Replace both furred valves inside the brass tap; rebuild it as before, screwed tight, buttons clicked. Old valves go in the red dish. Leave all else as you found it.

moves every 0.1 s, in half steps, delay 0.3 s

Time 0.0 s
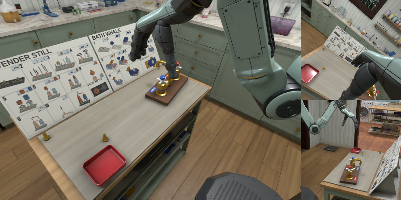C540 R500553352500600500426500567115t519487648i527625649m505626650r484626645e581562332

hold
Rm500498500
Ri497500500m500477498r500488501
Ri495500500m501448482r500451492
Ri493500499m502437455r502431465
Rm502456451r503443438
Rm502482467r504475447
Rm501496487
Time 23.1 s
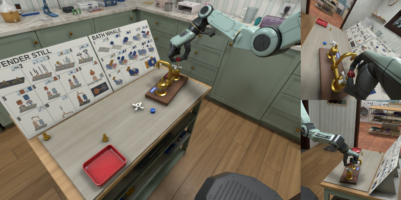C540 R537604457496600499403496476006t522537628i532571631m508554576r486552567e602549392

R565522457t502510496
R577540449i501490495
R582556446t500510496
R579566449t500509496
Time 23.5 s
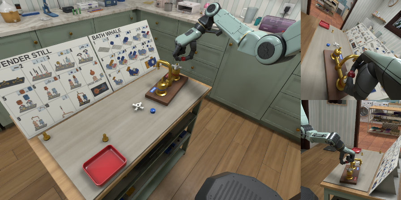C540 R544602452496600500403496476007t524537629i525572631m508554576r486552567e606554387

R565582457
R549594467i502491495
R530592481i502491496
R514578492
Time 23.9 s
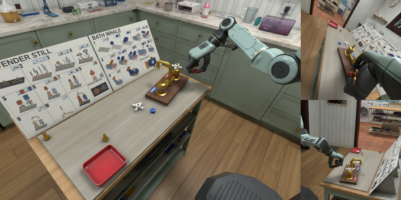C540 R562615441495600500403495476007t524537629i524572631m508554576r486552567e616564373

R505556496
R502536499
R500516500
hold
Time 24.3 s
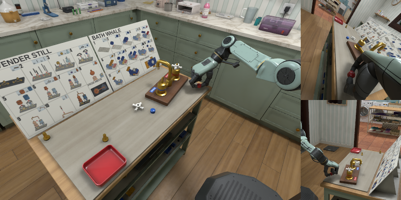C540 R567634437496600499403496476007t524537628i524572631m508554576r486552567e620567368

hold
hold
R500502500t500504499i501495498
Rt500500501i500499500
Rt500499500i500501500
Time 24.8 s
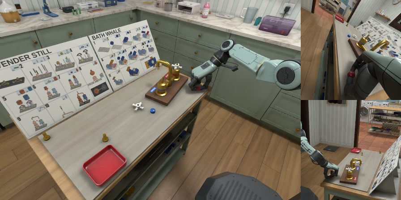C540 R567637437496600499403496476007t524537628i524572631m508554576r486552567e620567368

hold
Rt500499499i500501499
hold
Rt500494501i499505499m500500501r500500501
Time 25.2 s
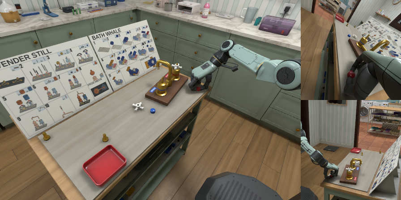C540 R567637437496600499403496476009t524535629i524574632m508554576r486552567e620567368

Rt499490501i498511499m500499506r500498506
R500490500t499492500m500500507r500497508
R500474500t499497499m500500507r500497508
R500452500t499502499i500501500m500500507r500499506
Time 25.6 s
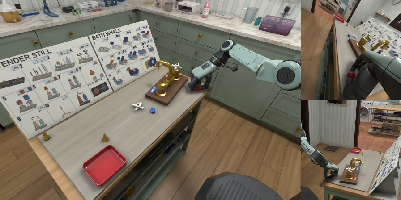C540 R567637437496600499403496476013t524533629i524576631m508554576r486552567e620567368

R498432501m500499506r500500504
R491408505500498500500
R482394511499494498500r500500501
R467396522498492499500r500500501
